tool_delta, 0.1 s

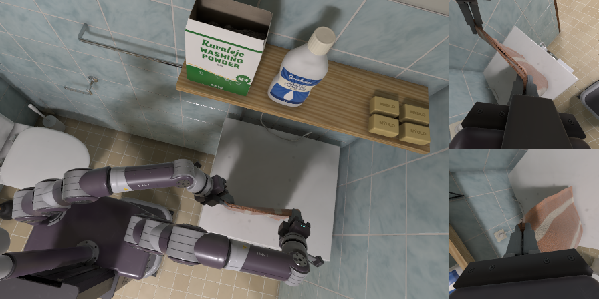R 330 868 67, 33 69 64, -33 72 -61, 8. L 114 887 113, 66 72 -23, -74 58 -34, 9. Camera 2062, 11 95 31, 99 -11 0

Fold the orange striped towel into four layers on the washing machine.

R500500500500500500501 L500500499500500500499
